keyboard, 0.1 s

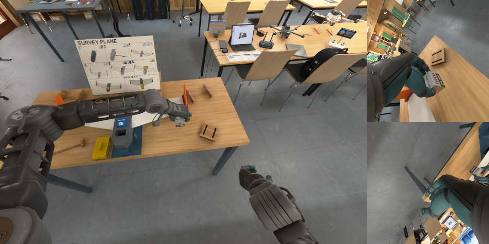R 284 528 127, 78 48 41, -62 69 38, 33, tips 15 23 124, 21 71 126, 4 71 126, -12 71 121. L -18 580 422, -3 96 29, -99 0 -11, 45, tips 15 -16 124, 24 -75 125, 6 -75 125, -10 -43 56. Base. Head 31 55. Camera 721, 0 82 57, 100 0 0

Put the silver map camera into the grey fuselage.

L> a17 r15 s3 x15
